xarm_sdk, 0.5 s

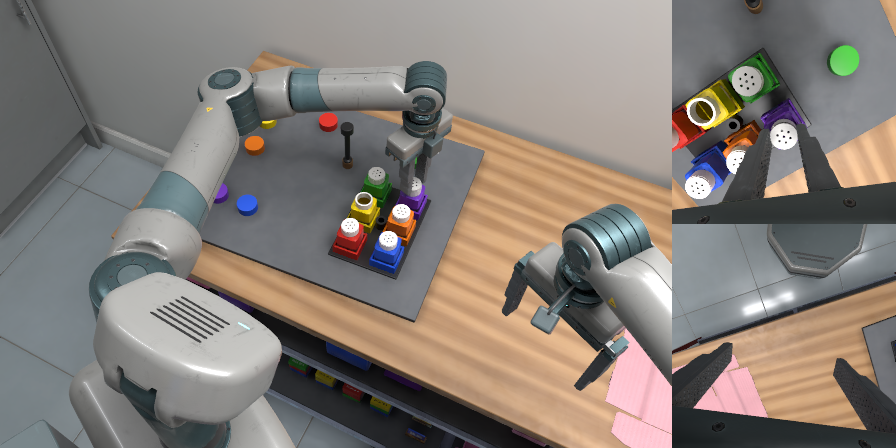R 510 -115 1098, 0 0 -100, 0 100 0, 128. L 651 319 906, 0 0 -100, 99 10 0, 32. Base. Camera 68 -253 1958, 31 46 -83, 81 -59 -2
right.set_servo_cartesian([509.6, -115.2, 1097.9, -179.9, -0.1, 180.0])
right.set_gripper_position(850)
left.set_servo_cartesian([650.6, 318.6, 905.9, -179.9, -0.1, 95.8])
left.set_gripper_position(215)
base.move(0.0, 0.0, 0.0)

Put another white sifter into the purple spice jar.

right.set_servo_cartesian([509.6, -115.3, 1097.9, -179.9, -0.1, 180.0])
left.set_servo_cartesian([651.0, 318.7, 904.4, -180.0, -0.1, 95.8])
left.set_gripper_position(308)
